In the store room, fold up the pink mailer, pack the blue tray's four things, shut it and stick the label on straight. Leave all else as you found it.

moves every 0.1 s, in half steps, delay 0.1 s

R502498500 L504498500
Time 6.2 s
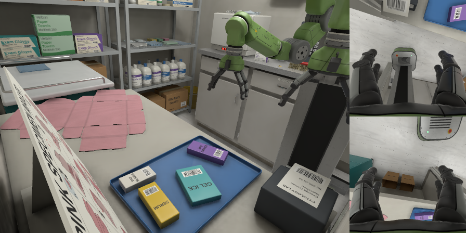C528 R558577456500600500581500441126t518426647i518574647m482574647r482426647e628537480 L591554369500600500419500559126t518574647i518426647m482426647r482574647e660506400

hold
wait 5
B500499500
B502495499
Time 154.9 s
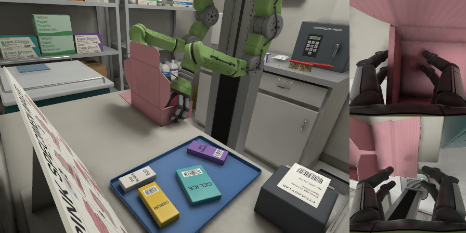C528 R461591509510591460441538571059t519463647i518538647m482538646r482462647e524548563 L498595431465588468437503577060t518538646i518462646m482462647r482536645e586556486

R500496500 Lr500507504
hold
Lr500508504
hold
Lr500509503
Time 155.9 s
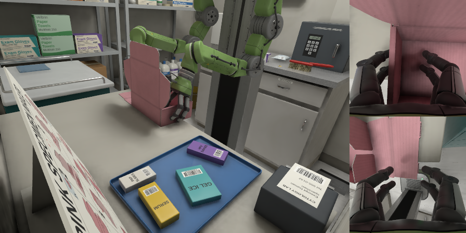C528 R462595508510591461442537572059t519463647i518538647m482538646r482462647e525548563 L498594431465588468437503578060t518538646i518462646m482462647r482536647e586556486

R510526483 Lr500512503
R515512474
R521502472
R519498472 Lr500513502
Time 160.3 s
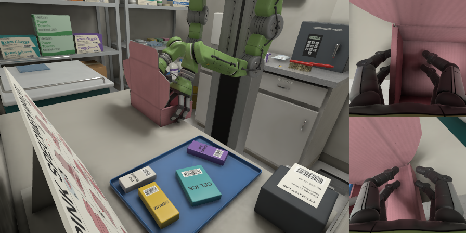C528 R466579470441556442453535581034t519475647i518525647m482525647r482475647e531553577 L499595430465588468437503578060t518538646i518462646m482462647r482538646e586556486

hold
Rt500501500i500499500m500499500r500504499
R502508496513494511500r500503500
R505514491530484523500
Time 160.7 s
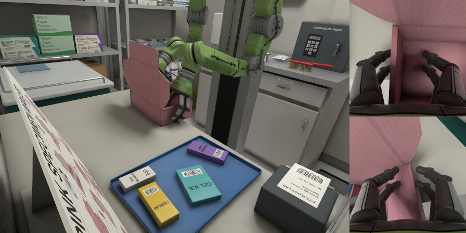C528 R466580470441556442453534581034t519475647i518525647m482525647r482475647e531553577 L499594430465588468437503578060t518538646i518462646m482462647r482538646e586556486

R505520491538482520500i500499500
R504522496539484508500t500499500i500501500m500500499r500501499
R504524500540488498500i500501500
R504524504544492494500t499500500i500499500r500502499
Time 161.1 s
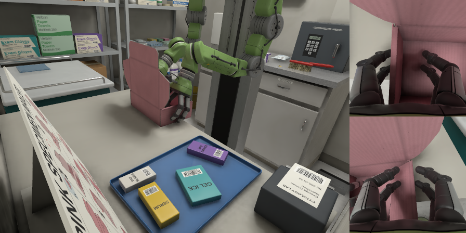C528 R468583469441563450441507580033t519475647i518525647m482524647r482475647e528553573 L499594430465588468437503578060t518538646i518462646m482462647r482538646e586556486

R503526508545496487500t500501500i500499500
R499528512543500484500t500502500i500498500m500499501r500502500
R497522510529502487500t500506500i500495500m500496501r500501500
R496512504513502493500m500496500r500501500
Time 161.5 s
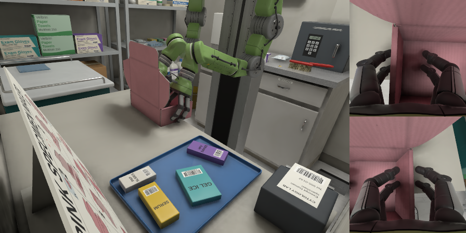C528 R469588471448580470438489578031t518477647i518524647m482524647r482474647e525552563 L499594430465588468437503578060t518538646i518462646m482462647r482539646e586556486

Rt500506500i500495500m500494500r500501500
Rt500505500i500495500m500494500r500501500 Lr500517502
Rt500505500i500495500m500495500
Rt500505500i500495500m500494500r500501500
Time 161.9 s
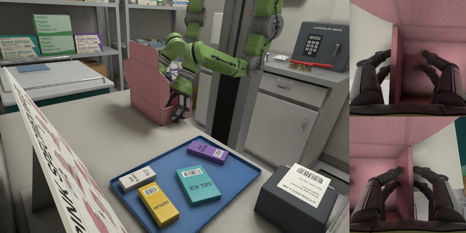C528 R469589471449581473439488578018t518484647i518518647m482518647r482473647e524551560 L499594430465588468437503578060t518538646i518462646m482462647r482538646e586556486

Rt500501500i500495500m500494500
Ri500499500m500495500
Rm500494500
Rt500510497i500488496m500490496r500512497
Rt500519492i500474488m500477488r500526491
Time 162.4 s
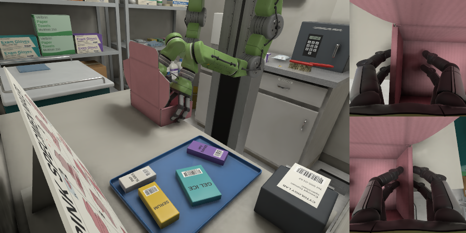C528 R469589471449581472439488578016t518484647i518516647m482513647r482472647e524551560 L499594430465588468437503578060t518538646i518462646m482462647r482538646e586556486

Rt500527485i500464479m500466478r500538483
R496500500493500495500t500526485i500464478m500466478r500534484
R496500500485500489500t500525486 Lr500517503
R498500500480500484500i500466479r500526487
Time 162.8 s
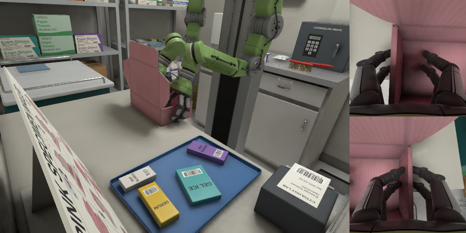C528 R469589471450582471439490578007t519489645i518512646m482509646r482482645e524551561 L499594430465588468437503578060t518538646i518462646m482462647r482538646e586556486

R500498500478500482500i500470482m500470481
R498498500478500482500i500471483 Lr500519502
R498498498476502482500
R498498498476502482500i500474484r500520489 Lr500520501
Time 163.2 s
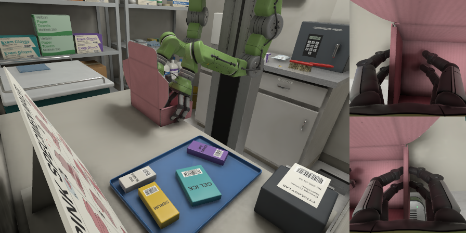C528 R468589472459582460438507578003t518489646i518507644m482508645r482489642e526552565 L498594431465588468437503578060t518538646i518462646m482462647r482537647e586556486

R498498498476502482500
R500498498483502488500i500476485
R500498496491502493500 Lr500520501
R501500494502502502500i500478487
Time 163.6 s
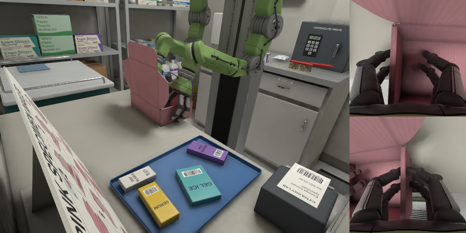C528 R468589472467580449439523576003t518487647i518505644m482510645r482490643e528552568 L499594430465588468437503578060t518538646i518462646m482462647r482537647e586556486

R501502492511502509500
R503506492517502512500 Lr500520501
R503508492520504514500
R503512492520504514500
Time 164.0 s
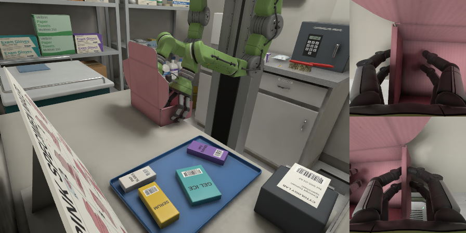C528 R469589472462581455438514577003t518488646i518507644m482509645r482489643e527552567 L499594430465588468437503578060t518538646i518462646m482462647r482538647e586556486

R501514492520502514500i500475485
R501518494522500514500 Lr500520500
R501520494522500514500
R501520494517500508500i500471484r500521489 Lr500520500
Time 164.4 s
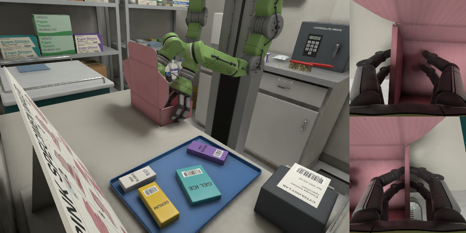C528 R469590472452581467438496579003t518491645i518509645m482508644r482489642e525552563 L499594430465588468437503578060t518538646i518462646m482462647r482538647e586556486

R500520496i500469481r500520490
hold
R500520498502500498500
hold
hold
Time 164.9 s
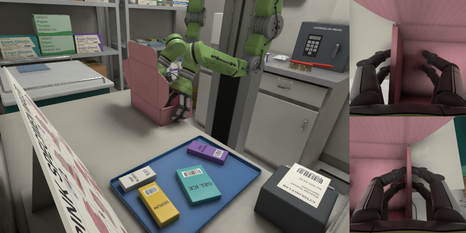C528 R469590472448581472439488578003t519492644i518511645m482508644r482489641e524551561 L499594430465588467437503577060t518538646i518462646m482462647r482538646e586556486

R500522498504500500500t500518490i500470483m500472483r500517492
R500524496508500501500t500515492i500474486m500475486r500513494 Lr500520501
R500526496510500503500t500513493i500477488m500478488r500510496
R500526496510500503500t500512495i500479490m500480491r500508498
R500528496508498503500t499510495i500480490m500482491r500507498
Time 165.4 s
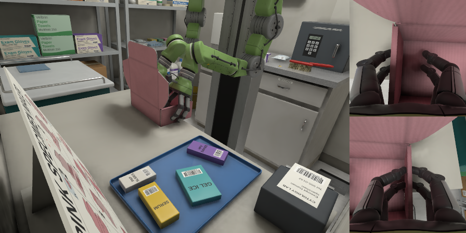C528 R469590472446580474440484578003t519492644i518511645m482508644r482489641e524551560 L499594430465588467437503577060t518538646i518462646m482462647r482538646e586556486

R500528496508498501500t499510496i500481492m500483492r500506499 Lr500519502
Rt499509496i500481492m500484493r500506499
Ri500481492r500505499
R498526498504500498500t500508497i500482493m500485493
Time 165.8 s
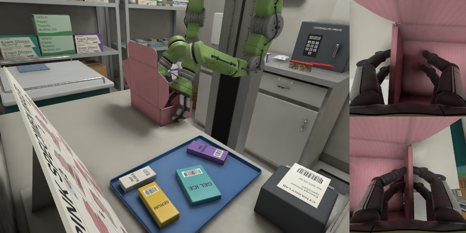C528 R469590471444579477440480577004t519493644i518513645m482508644r482488642e524551559 L499594430465588467437503577060t518538646i518462646m482462647r482538646e586556486

Rr500505499 Lr500520501
Rm500485494
R498526498
R498524498t499509496i500479491m500483492r500507498 L500524502
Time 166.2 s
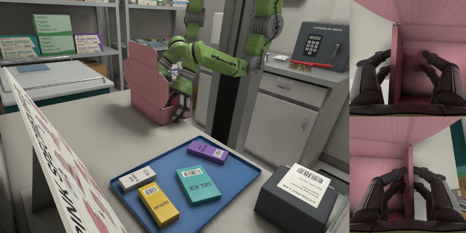C528 R469590471443579477440480577004t519493644i518513645m482509645r482488642e524551559 L499594430465588467437503577060t518538646i518462646m482462647r482538647e586556486

R498514498t499511495i500477490m500480491r500509497 L502504502500500498500
R498504498i500477489m500480490r500510496 L502478502
R498504498 L496450496498502498500
L491428493498504498500r500492499
L493420491498504498500r500484499
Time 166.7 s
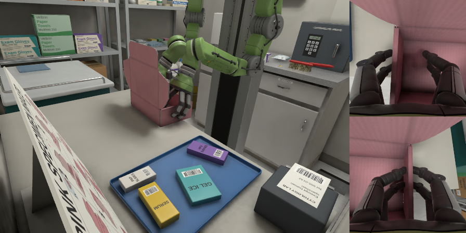C528 R469590471444580478440479577004t519492644i518512645m482508645r482487643e524551558 L499590430465588468437503578060t518538646i518462646m482462647r482556648e586556486

R500506502 L499424490500502496500t500507500i500493500m500493500r500490499
R490506501 L528444479513488491500t500512500i500488500m500488500r500502499
R478506498 L561466466527474487500t500516500i500484500m500484500r500511500
R465506493502498500500 L580480454535464484500i500488500m500488500r500510500
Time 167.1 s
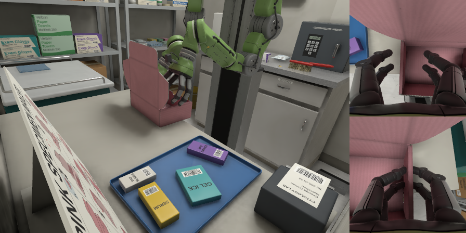C528 R468590471444580478440480577004t519492645i518512645m482507645r482487643e524551558 L500575428468590470437503577071t518544647i518457647m482457647r482545647e580553482

R459506490 L583484447536460482500
R453506491 L574492436534450482500
R451506493500498500500e490502485 L561500425530442481500e472450445
R451506493 L550508417526436479500
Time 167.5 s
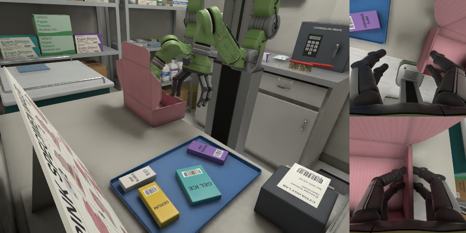C528 R460590469444580477439479576004t519492645i518512645m482507645r482487643e522551554 L516572417483598486417494556094t518555646i518446647m482446647r482554647e575547474

R453506493502498500500 L541512411522432482500
R459506494502498500500 L539514412517434486500
R467506495 L538512416509438493500
R482506500 L537512424502444496500
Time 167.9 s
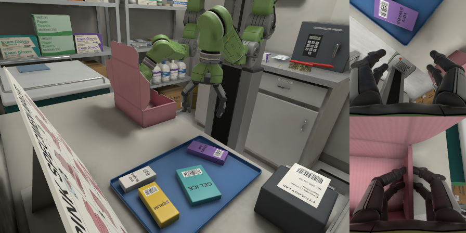C528 R451590467445580476438479575004t519492645i518512645m482507645r482487643e519551550 L526574400498600499401499512094t518555646i518445647m482445647r482555647e568538459

L533512432498450498500
L528510441498456500500
L523506451498462500500
Rt500512494i500478490m500482491r500512495 L513502471498478500500
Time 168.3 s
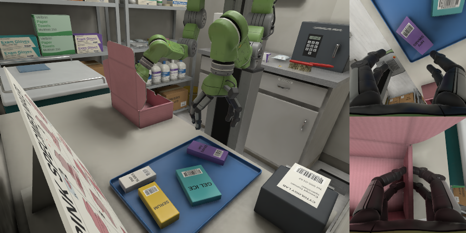C528 R449590466445580476437479575004t519492645i518512645m482507645r482487643e518551549 L533577385500600501403500476094t518555646i518445647m482445647r482555647e568538449

L505500491
hold
hold
hold
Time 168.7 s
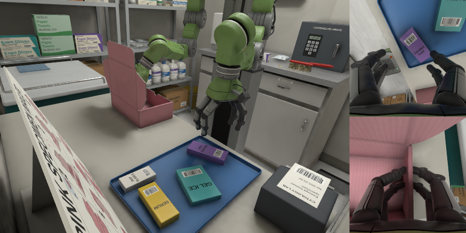C528 R449590466445580476437479575004t519492645i518512645m482507645r482487643e518551549 L535577381500600501406500466094t518555646i518445647m482445647r482555647e568537447

hold
L500498504
L501496508
hold
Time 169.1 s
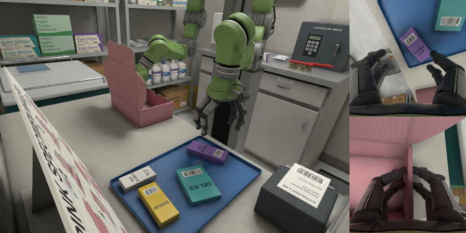C528 R449590466445580476437479575004t519492645i518512645m482507645r482487643e518551549 L535577381500600500406500467094t518555646i518445647m482445647r482555647e568538447

hold
L500498502
hold
B501500500
B507504500
B518509500
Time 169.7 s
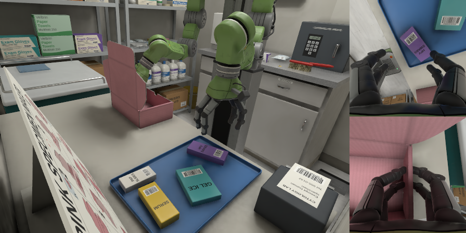C528 R449590466445580476437479575004t519492645i518512645m482507645r482487643e518551549 L535577382500600500406500467094t518555646i518445647m482445647r482555647e568538447

B531516500
R495506490 B541520500
Rt499508496i500486494m500490495r500506498 B547524500
Rt499509496i500485494m500488495r500507498 B549525500
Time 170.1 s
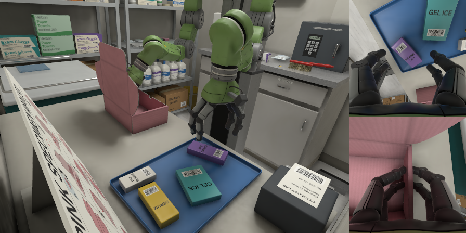C528 R443590454445580476437479575004t519492645i518512646m482507645r482487643e513551538 L529576369500600500406500467094t518555646i518445647m482445647r482555647e563538436

Rt499511495i500482492m500486493r500509496 B548524499
Rt500512494i500480491m500483491r500512495 B542521499
Rt500513494i500479490m500482491r500513495 B533517500
B522511500
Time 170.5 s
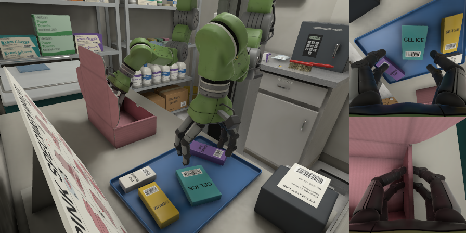C528 R434590433444580477438479575004t519492644i518512646m482507645r482487642e504551518 L520577348500600501406500467094t518555646i518445647m482445647r482555647e554538416

hold
hold
hold
hold
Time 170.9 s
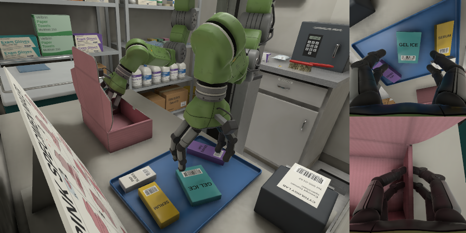C528 R432590430444580476438479575004t519492644i518512646m482507645r482487643e502551513 L518577345500600500406500467094t518555646i518445647m482445647r482555647e552538411

hold
hold
hold
hold
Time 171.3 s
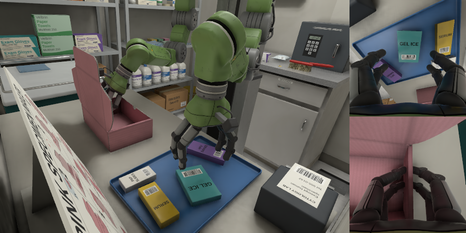C528 R432590430445580476438479575004t519492644i518512646m482507645r482487643e502551513 L518577345500600500406500467094t518555646i518445647m482445647r482555647e551538410

hold
hold
R500498504500500500500
hold
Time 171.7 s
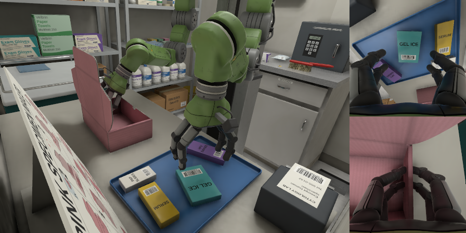C528 R432590430445580476438479575004t519492644i518512646m482507645r482487643e502551513 L518577345500600500406500467094t518555646i518445647m482445647r482555647e551538410

hold
hold
Rt500508497i500487495m500489495r500508497 L498520500
Rt500501499i500498499m500498499r500502499 L496542498
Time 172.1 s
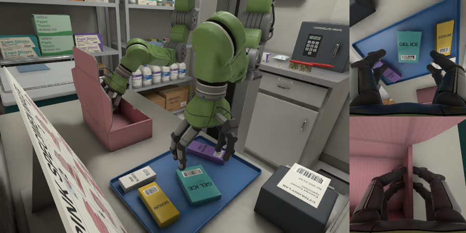C528 R432590430445580476438479575004t519492645i518512646m482507645r482487643e502551513 L518577345500600500406500467094t518555646i518445647m482445647r482555647e552538410

Rt500499500i500501500m500501500r500499500 L496556498
Rt500499500i500501500m500501500r500499500 L498554498498500500500
Rt500498500i500501500m500502500r500498500 L500548500
R500496502498500498500t500497500i500502500m500502500r500498500 L500540502
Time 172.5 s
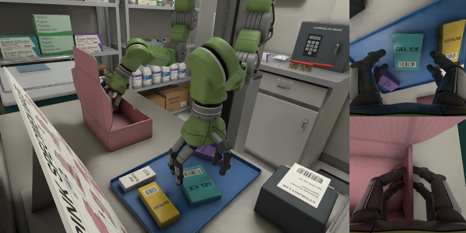C528 R432590430445580476438479575008t519490645i518514646m482509646r482485643e502551513 L517588344500600501406501467094t518555646i518445647m482445647r482555647e552541411

R500482504491502493500t500490501i500508500m500512500r500490502 L500530504
R500464504482502486500t499484502i500514500m500517501r500483503 L502522504
R501454506478502482500t499484501i500514500m500518501r500483503 L502518504
R501448506478502482500r500489501 L500516502t500495500i500503500m500502500r500498500
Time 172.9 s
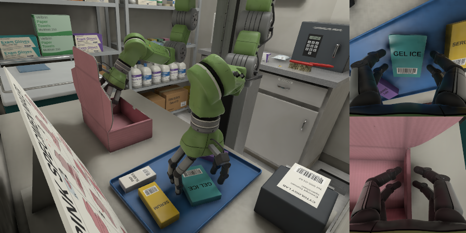C528 R432585430450581470437489577030t519478646i518523646m482521646r482473646e502550514 L517595344500600500406500467094t518555646i518445647m482445647r482555647e552543412

R499434510485504487500t500495500r500496500 Lt500493500i500505500m500504500r500496500
R497418512491508491500r500501500 L500502502m500504500r500496500
R493420527492522483500r500503500 Lt500498500i500505500m500505500r500495500
R488430539487540471500 Li500505500m500505500r500495500
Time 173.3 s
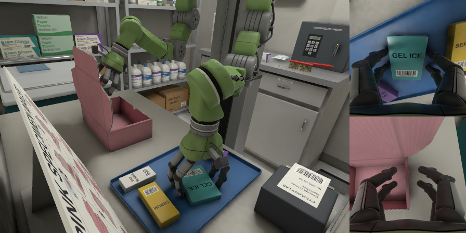C528 R432571432456582464441503580044t518470646i518530646m482530647r482467646e501548514 L517597344500600500406500467083t518549646i518450647m482449647r482551647e552544412

R487438550482550464500 Lt500499500i500505500m500505500r500495500
R486440556480554462500 Lt500498500i500505500m500505500r500495500
R484442558482556462500 Lt500497500i500505500m500505500r500495500
R483444554484556461500 Lt500497500i500505500m500505500r500495500
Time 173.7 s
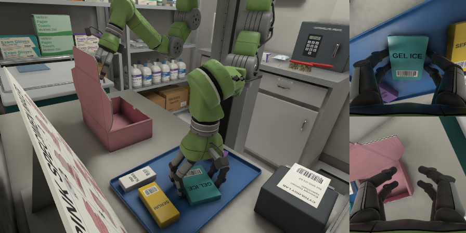C528 R430559442465588467474525593044t518470646i518530646m482530647r482469646e496544512 L517597344500600500406500467077t518548646i518455647m482454647r482546647e552544412

R478448540486552459500 Lt500497500i500505500m500505500r500495500
R470454523489550455500 Lt500497500i500499500m500500499r500500499
R460464502493546450500 Lt500499500i500502500m500501500r500498500
R452470487497542450500e420428462 Lt500493500i500512499m500512499r500488499e498502498
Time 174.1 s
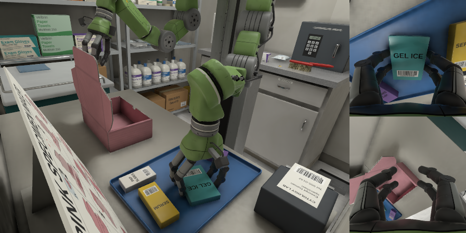C528 R425549448481593468518535592044t518470646i518530646m482530647r482469646e487537508 L517597344500600500406500467073t518545646i518456647m482456646r482545646e552544412

R452474479497538452500e422418468 Lt500486499i500523497m500523497r500478498e498504498
R456476478497536452500e427418473 Lt500482498i500529495m500528495r500472496e498504498
R460478480497534454500e429426477 Li500527495e498504498
R460478482498534458500e432438479 Lr500472495
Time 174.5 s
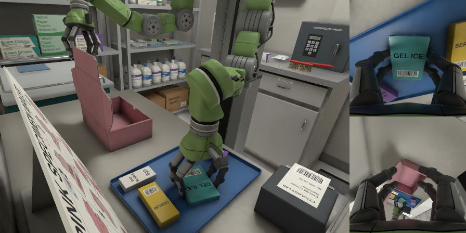C528 R416544443506595469552523582044t518470646i518530646m482530647r482469646e472522501 L517597344500600500406500467070t518544647i518459647m482458646r482544646e552544412

R462480484498532462500
R466482485496528464500
R471486487497526468500
R475488490497522474500
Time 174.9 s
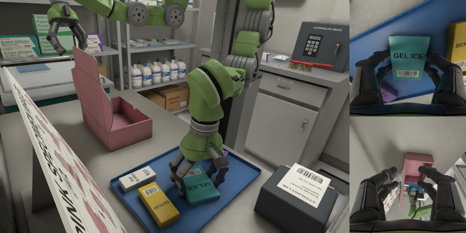C528 R409540439525590465573506568044t518470646i518530646m482530647r482469646e458510497 L517597344500600500406500467069t518544647i518459647m482458646r482544646e552545413

R485492495499514486500
hold
hold
hold
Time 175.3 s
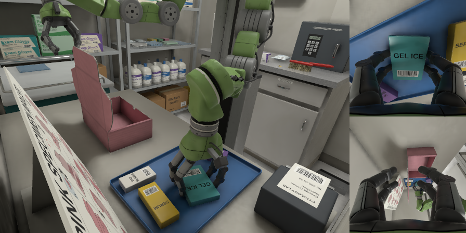C528 R406539438530587462579500562044t518470646i518530646m482530647r482469646e452508496 L517597344500600500406500467069t518544647i518459647m482458646r482544646e552545413

hold
hold
R503498506 L502498502
L504496500
R505498506
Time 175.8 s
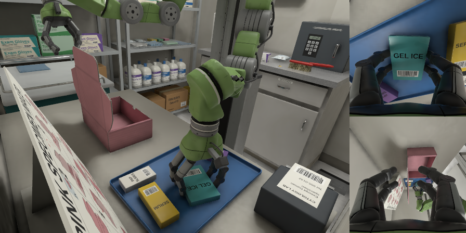C528 R406539438530588462579500562044t518470646i518530646m482530647r482469646e452508497 L517597344500600500406500467069t518544647i518459647m482458646r482544646e552545413

hold
hold
L502486502
L500470504
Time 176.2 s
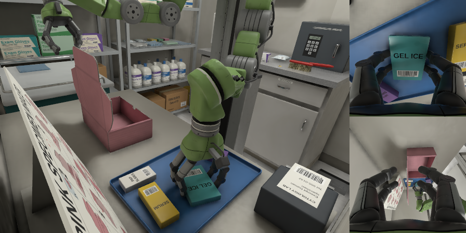C528 R406539438530588462579500562044t518470646i518530646m482530647r482469646e453508497 L518597344500600500406500467069t518544647i518459647m482458646r482544646e552545412

L493444513500494500500
L483426526500484500500
L470428541500460500500
L459444552500438500500
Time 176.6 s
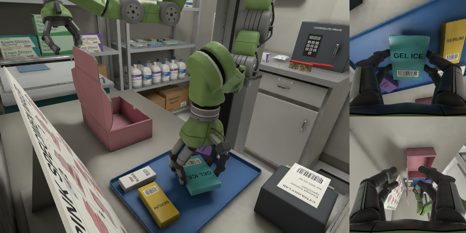C528 R406539438530588462579500562044t518470646i518530646m482530647r482469646e453508497 L516587346500600500407500462069t518544647i518459647m482458646r482544646e552543413

L450458563502424500500
L445466568502422500500
L443472572502420500500
L441472572502420500500
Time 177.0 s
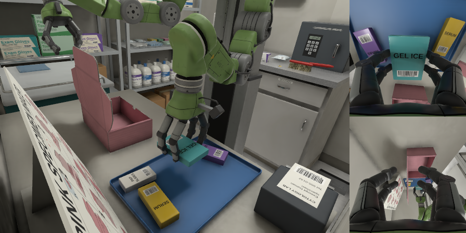C528 R406539438530588462579500562044t518470646i518530646m482530647r482469646e453508497 L506578358500600499435499424069t518544647i518459647m482458646r482544646e548543417

L443472574502422500500
L441474574500424502500
L437480575500428502500
L431484575502436502500
